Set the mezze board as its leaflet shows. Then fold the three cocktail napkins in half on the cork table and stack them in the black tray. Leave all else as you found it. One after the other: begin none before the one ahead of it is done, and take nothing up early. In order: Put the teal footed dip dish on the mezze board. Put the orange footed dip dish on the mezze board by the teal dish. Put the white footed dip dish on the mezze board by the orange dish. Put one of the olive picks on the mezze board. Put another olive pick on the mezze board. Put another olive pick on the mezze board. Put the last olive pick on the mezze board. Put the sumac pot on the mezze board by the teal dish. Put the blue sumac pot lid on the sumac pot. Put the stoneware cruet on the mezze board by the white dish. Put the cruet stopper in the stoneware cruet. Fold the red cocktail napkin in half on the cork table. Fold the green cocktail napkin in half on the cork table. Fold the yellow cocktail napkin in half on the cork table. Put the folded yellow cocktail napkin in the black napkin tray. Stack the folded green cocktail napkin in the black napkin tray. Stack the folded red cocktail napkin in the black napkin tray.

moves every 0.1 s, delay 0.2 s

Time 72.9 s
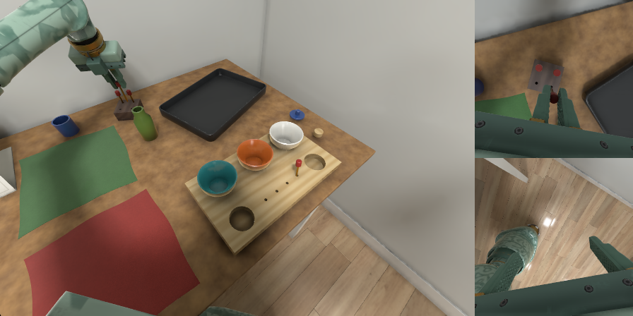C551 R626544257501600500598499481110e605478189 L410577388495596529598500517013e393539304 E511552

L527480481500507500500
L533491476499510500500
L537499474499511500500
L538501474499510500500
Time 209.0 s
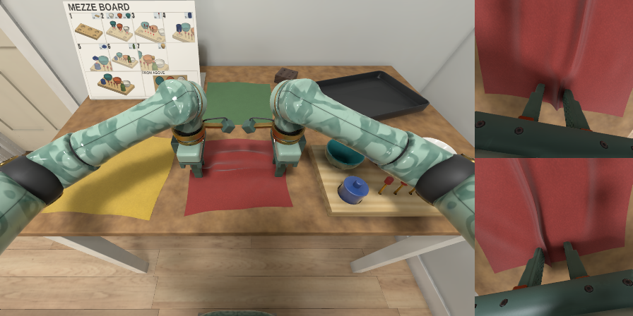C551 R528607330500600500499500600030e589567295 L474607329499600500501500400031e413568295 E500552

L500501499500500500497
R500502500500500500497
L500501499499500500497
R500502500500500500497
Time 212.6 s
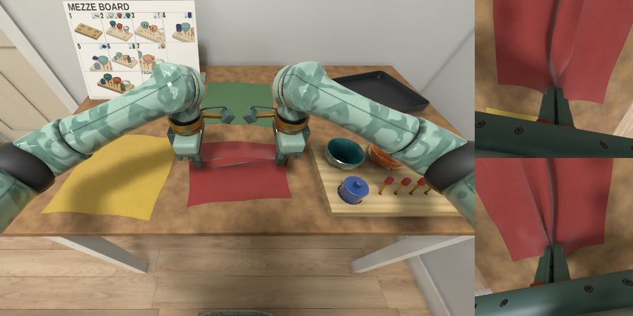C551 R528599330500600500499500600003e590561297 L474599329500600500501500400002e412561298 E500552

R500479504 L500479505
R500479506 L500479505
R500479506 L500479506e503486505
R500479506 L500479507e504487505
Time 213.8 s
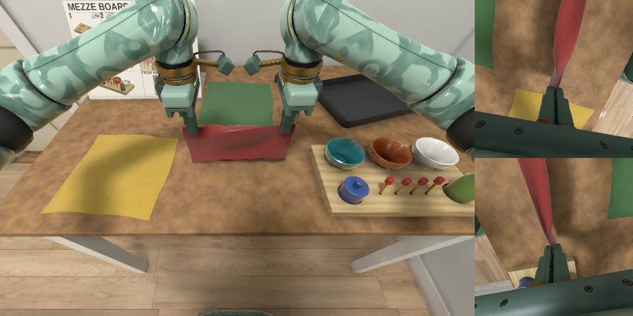C551 R528576336500600500499500600003e588542303 L474576335500600500501500400002e414543303 E500552

hold
hold
hold
hold
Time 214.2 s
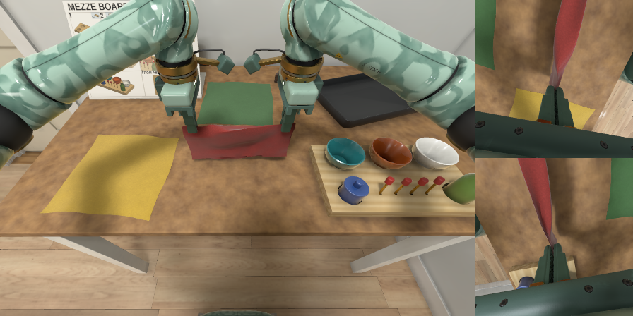C551 R528575336500600500499500600003e588542303 L474576336500600500501500400002e414543303 E500552

hold
hold
hold
hold
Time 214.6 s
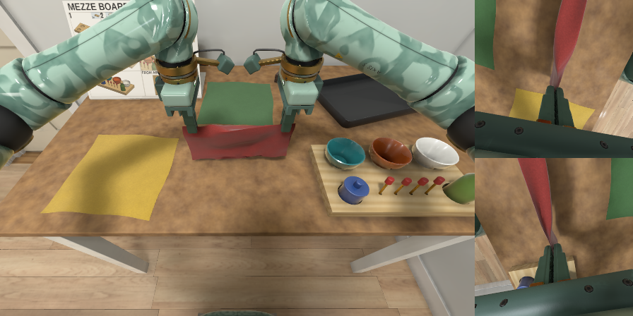C551 R528575336500600500499500600003e588542303 L474576336500600500501500400002e414543303 E500552

hold
hold
hold
hold
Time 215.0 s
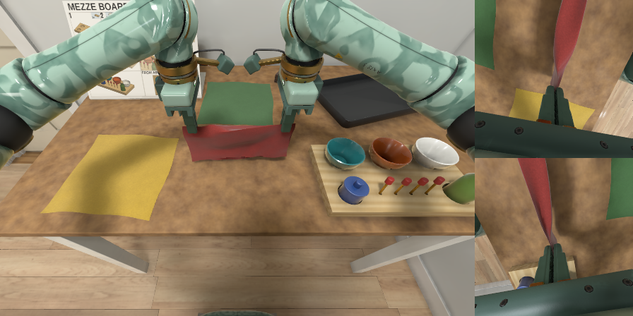C551 R528575336500600500499500600003e588542303 L474576336500600500501500400002e414543303 E500552

hold
R500501498 L500500498
R500503495501500500500 L500502495501500500500
R500506492502500500500 L500506492
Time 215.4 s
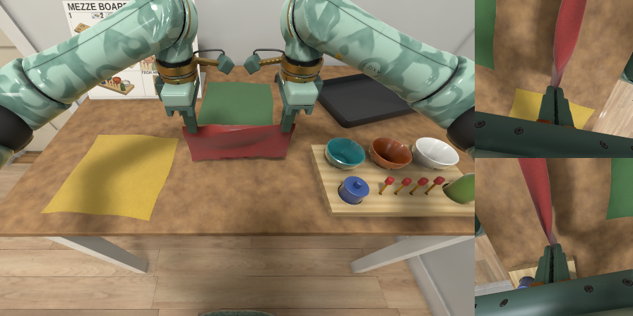C551 R528575336500600500499500600003e588542303 L474576336500600500501500400002e414543303 E500552

R500508489502500500500 L500509489502500500500
R500510487502500500500 L500510488503500500500
R500511486503500500500e506513495 L500511486503500500500
R500512486503500500500 L500511485503500500500
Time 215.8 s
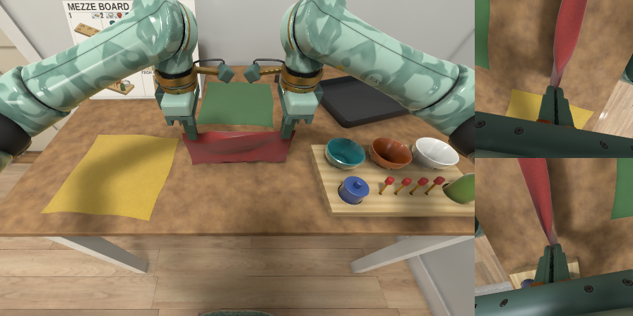C551 R528578333500600502499498600003e590544302 L474579332500600502501502400002e412545302 E500552

R501512486503500500500 L500512486503500500500
R500512486504500500500 L500512486504500500500e495514495
R500512485505500500500 L500512486504500500500
R500512485505500500500 L500511486505500500500
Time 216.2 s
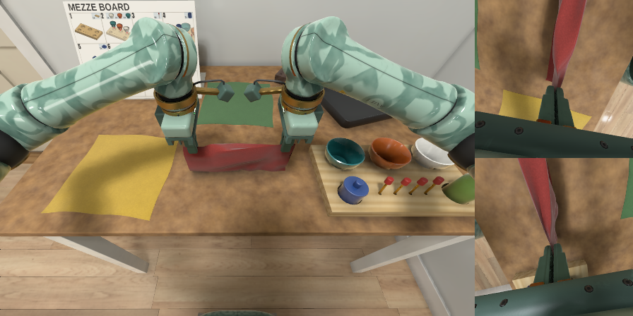C551 R529584328500600507499493600003e593549300 L474584327500600507502507400002e409549300 E500552

R500512486505500500500 L500511486505500501500
R500511487505500500500 L500512486505500501500
R500511486505500500500 L500512486506500500500
R500511486506500500500 L500511486506500500500
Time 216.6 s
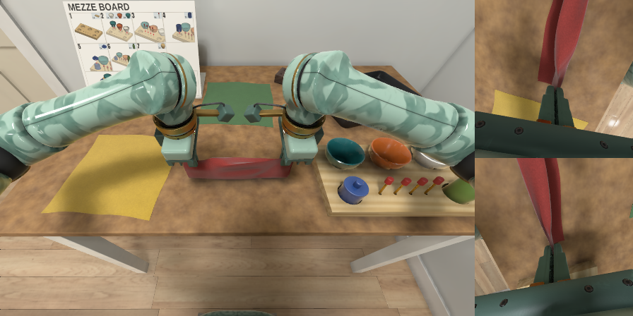C551 R528588322500599514499486599003e596554297 L474589322500599514501514401002e407554298 E500552

R500512486506500500500 L500511486506500500500
R500511486506500500500e503515493 L500511487506500500500
R500511486506500500500e503515493 L500512487506500500500
R500511487507500500500 L500511486507500500500
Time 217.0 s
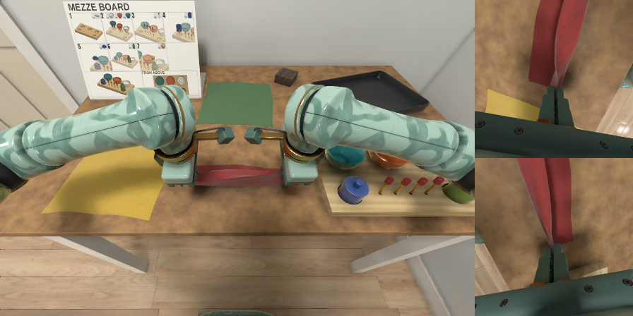C551 R528594316500597523499477597003e598558295 L474594315499597523501523403002e405558296 E500552

R500511487507500500500 L500511486507500500500
R500511486508499500500 L500511486507500500500e500515494
R501511486508499500500 L500511487507500500500
R501510488507500500500 L500510488507500500500
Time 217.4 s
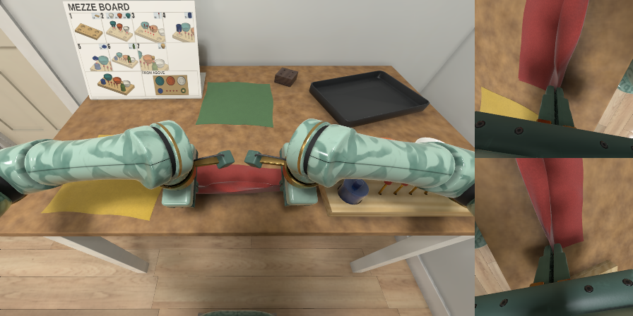C551 R528599311500594533499467594003e598563292 L474599310499594533501533406002e404563294 E500552

R500509489506500500500 L500509490507500501500
R499507492504500500500 L500507492505500501500
R500504495503500500500 L500504494503500500500
R500502497 L500502497
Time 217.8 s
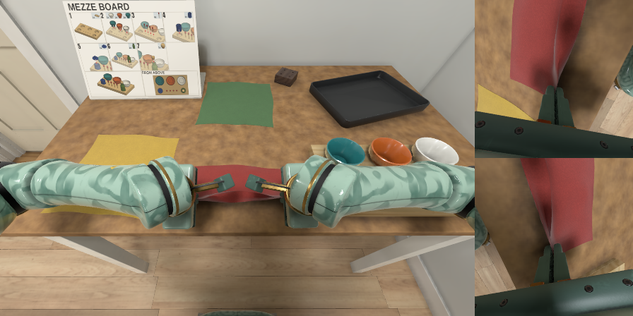C551 R529603306500591542499458591003e599568290 L474603305499591542501542409002e405568291 E500552

hold
hold
hold
R500499499498500500525 L500499498498500500526
R500498497496500500500 L500498496496500500500
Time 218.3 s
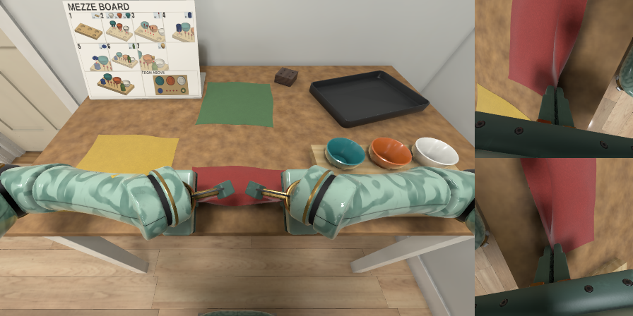C551 R529604305500590544499456590003e599569289 L474604304499590543501543410002e405569291 E500552

R500497495493500500500 L500497495494500500500
R500496493492500500500 L500497494492500500500
R500497494493500500500 L500497494492500500500
R500498495494500500500 L500498495494500500500
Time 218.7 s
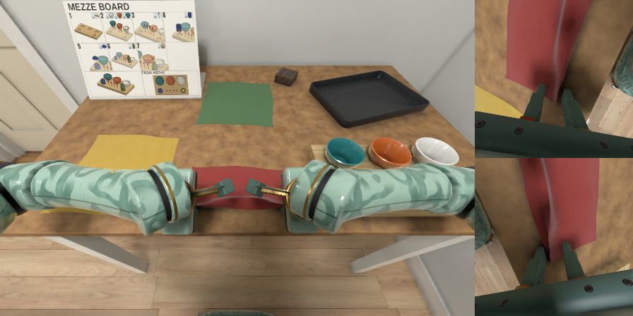C551 R529603304500592539499461592028e599568290 L474604303499592539501539408028e405567292 E500552

hold
hold
hold
R501496500499500500500 L500496500499500500500
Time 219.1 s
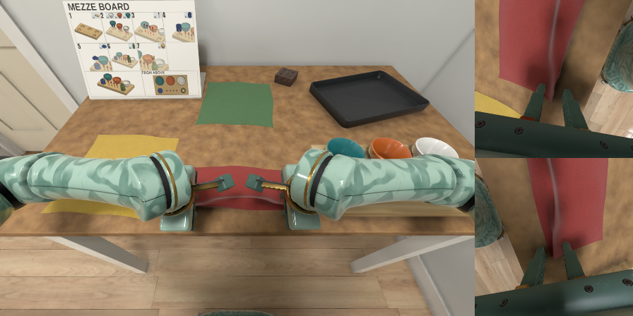C551 R528603302500595531499469595028e599565291 L474603301499595531501531405028e405565293 E500552

R501493500497500500500 L500493500497500500500
R500487501495500500500 L500487500494500500500
R500483501493500500500 L500483501492500500500
R500481502491500500500e498482507 L500481502492500500500
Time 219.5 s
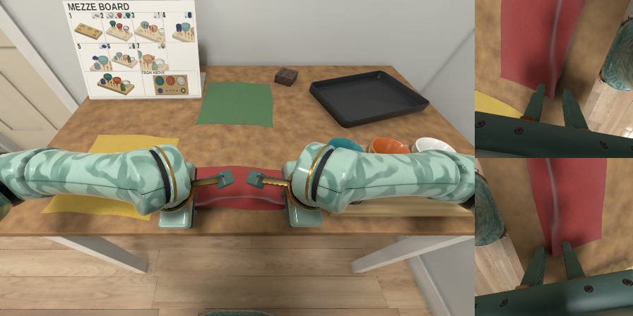C551 R529601302500596528499472596028e599564292 L474601301499596528501528404028e405564293 E500552

R500482502491501500500e498485506 L500482501492500500500
R500486501493500500500 L500485501493500500500
R500490500496500500500 L500490501495500500500
R500495500 L500495500
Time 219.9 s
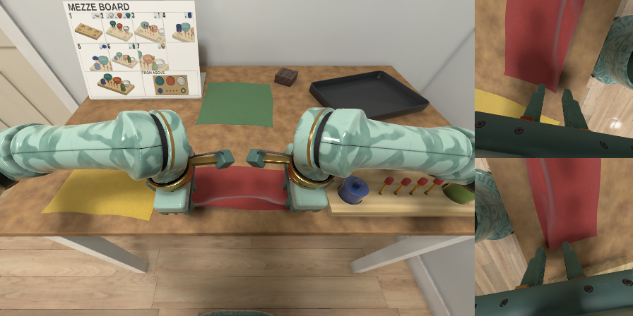C551 R529593303499599516499484599028e599557294 L474594302499599517502517401028e404556296 E500552

hold
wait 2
L500500499 B501500500
B503500500
B506500500
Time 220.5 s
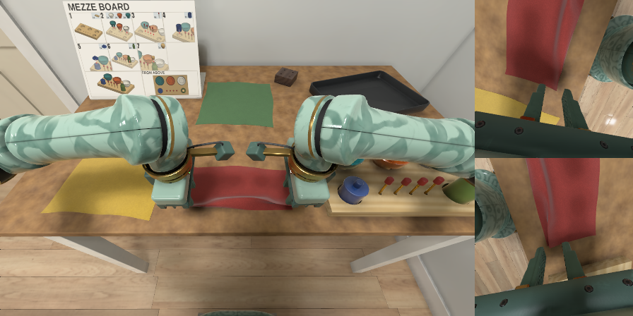C551 R529592303499599514499486599028e599554295 L474592302499599513502513401028e404553297 E500552

B510500500
B513500500
B516500500
B518500500
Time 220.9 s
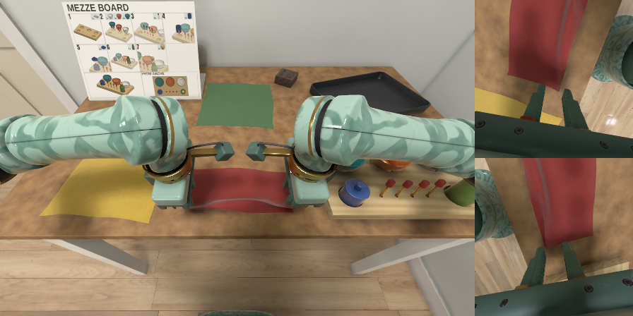C551 R529592303499599514499486599028e599555296 L474592302499599514502514401028e404554297 E500552

B520499500
B522499500
B524500500
B524500500
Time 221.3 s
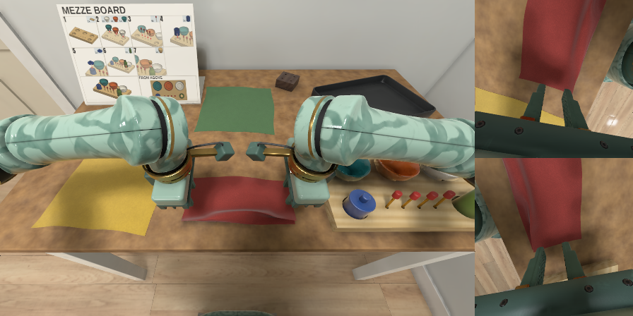C551 R529592303500599514499486599028e599555295 L474592302499599514502514401028e405554297 E500552

B525500500
B525499500
B524499500
B523500500
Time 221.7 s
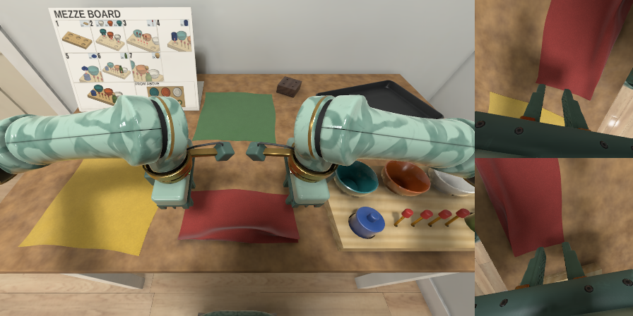C551 R529592303500599514499486599028e599554297 L474592302499599513502513401028e405554298 E500552

B521500500
B519500500
B517500500
B515500500
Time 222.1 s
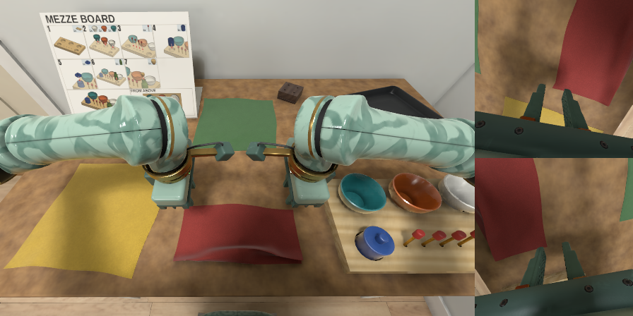C551 R529592303500599514499486599028e599554295 L474592302499599513502513401028e405554297 E500552

B512499500
B508500500
B505500500
hold
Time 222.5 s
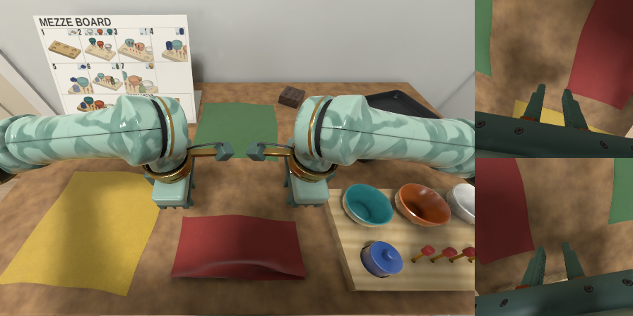C551 R529592303500599514499486599028e599554295 L474592302499599513502513401028e405553297 E500552

hold
hold
hold
hold
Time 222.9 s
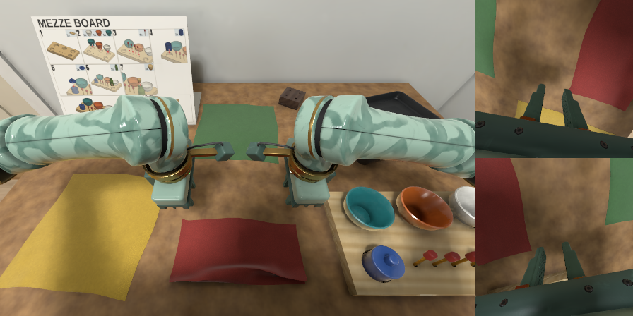C551 R529592303499599514499486599028e599554295 L474592302499599513502513401028e404554297 E500552

R500500504500500500538 L500500505500500500538
R500501510499500500500 L500500511499500500500
R499502520 L501501521
R499502528498501500500 L501502530498501500500
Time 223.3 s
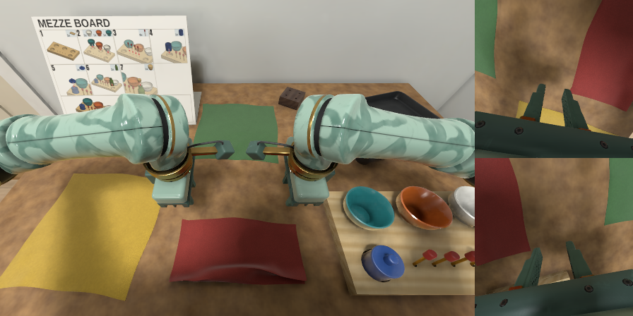C551 R529592304500599514499486599055e599555295 L474592304499599513501513401028e404554297 E500552

R499502534498501500500 L501503536498502500500
R499503538498501500500e490509502 L500503540498501500500e510512501
R499503540498501500500e487510503 L501503542498501500500
R500503540498501500500e485508505 L501503542498501500500
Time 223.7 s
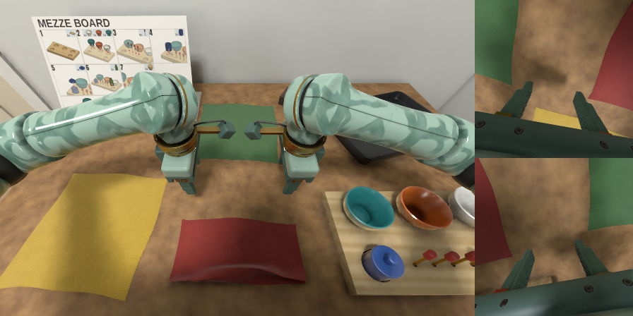C551 R528593317500599511500489599066e597556296 L474593317499600510500510400066e406556297 E500552

R499503539498501500500e483506506 L501503542499501499500
R499503539498501500500 L501503543499501499500
R499502540498501500500 L501503542499501500500
R499502541499502500500 L501503542499501500500
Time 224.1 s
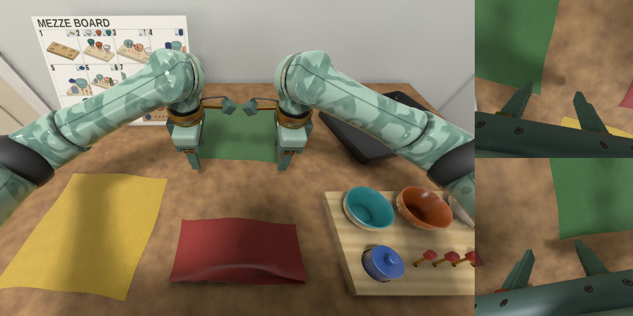C551 R528594333500600506502494600066e591559298 L475595334500600506499506400066e413560299 E500552

R499502540499502500500 L501502542499501500500
R499502540499501500500 L501502542498501500500
R499502537499501500500e469498507 L501502539499502500500
R499502532499501500500e469497506 L501502534500501500500
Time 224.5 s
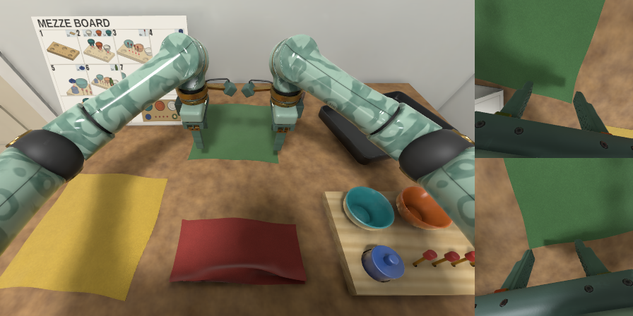C551 R528596350500600502504498600066e581559301 L475596352500600502497502400066e423560302 E500552

R499501523 L501501525500501500500
R499499515 L501500517
R500499508
L500499502
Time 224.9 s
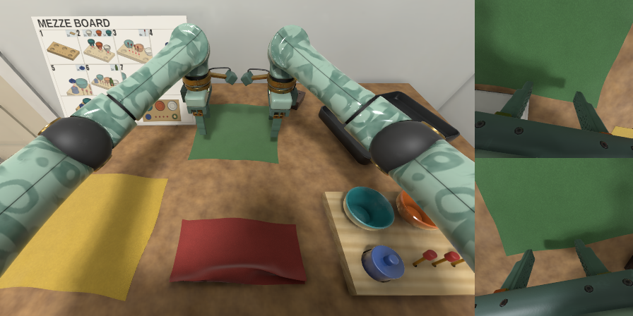C551 R528597362500600499504501600066e569558304 L475598365500600499495499400066e436556305 E500552

R500499500500500500500
R500499499 L500499500
hold
hold
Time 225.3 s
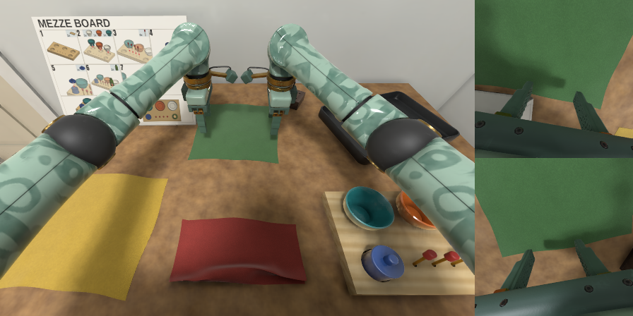C551 R528597364500600500505500600066e567557305 L475598366500600500495500400066e438555305 E500552

hold
R500501501 L500501501
R500503502 L500503502
R500506504 L500506505
R501509506 L500509507
R501512508 L500512509
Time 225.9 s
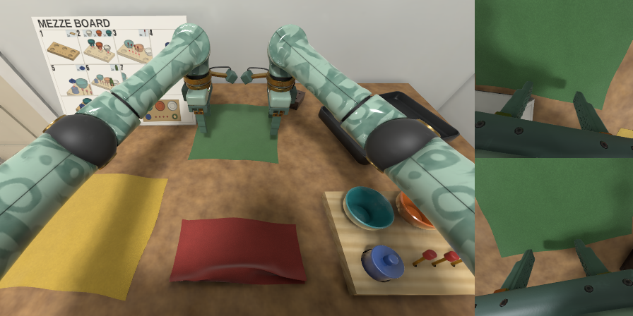C551 R527598364500600500504500600066e566557305 L475598367500600500495500400066e439555305 E500552

R501513508 L500513509
R501513506 L500513507
R500512503 L500513503
R500509501 L499510501
